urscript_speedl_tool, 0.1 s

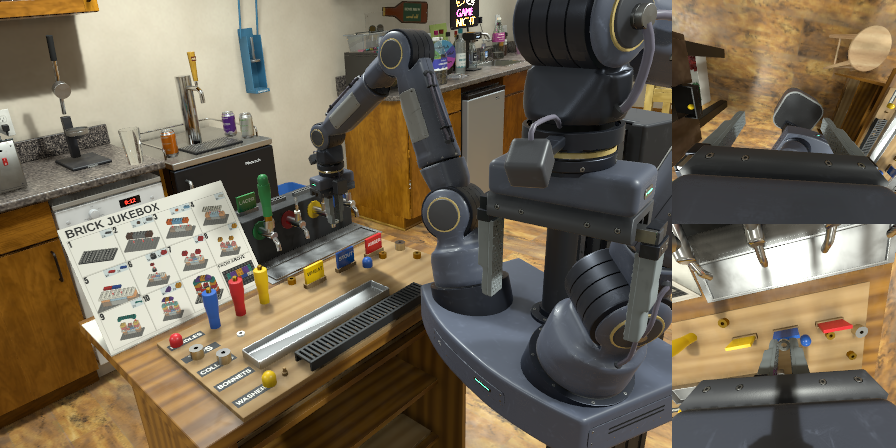R -46 520 1320, 0 100 0, 81 0 59, 16. L 167 246 395, 0 100 0, -73 0 69, 110. Base. Camera 674, -3 38 93, 100 8 0

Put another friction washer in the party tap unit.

speedl(in_tool([0.246, 0.116, -0.085, 0.00, 0.00, 0.00]), a=5) # right
rq_move(232) # right
speedl(in_tool([0.000, 0.000, 0.000, 0.00, 0.00, 0.00]), a=5) # left
rq_move(0) # left
set_base([0.000, 0.000, 0.00])
